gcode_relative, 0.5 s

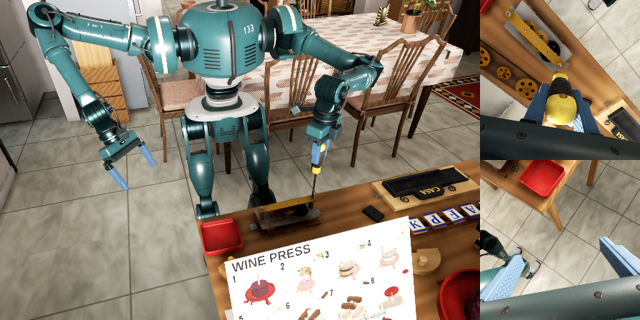R 338 -351 177, 36 37 -86, 71 -70 0, 110. L 490 159 242, 1 0 -100, -53 85 0, 32. Base. Camera 1154 -261 816, -76 21 -61, 28 96 -1

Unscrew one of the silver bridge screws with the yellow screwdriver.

T2 G91 G1 X-0.2 Y-27.3 Z24.8 A-0.1 B0.2 C-1.6 S0.2
